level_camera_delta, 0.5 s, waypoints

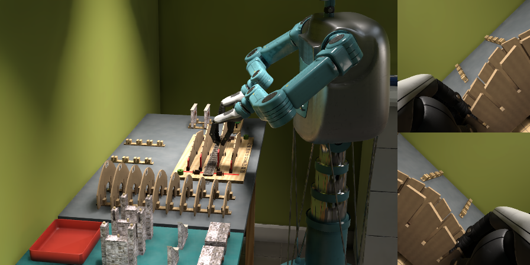R 113 716 2297, -13 99 2, -98 -14 16, 0, tips 15 39 124, 25 53 126, 6 54 125. L 80 724 2095, -13 99 2, 98 13 -16, 0, tips 15 -39 124, 24 -54 125, 6 -54 125. Base. Camera 817, 0 31 95, 100 0 0

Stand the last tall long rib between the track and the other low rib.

R500523502499500499500t502511496i497492497m500497499 L501523502500500499500t501489496i499505498m500504498 B500500500
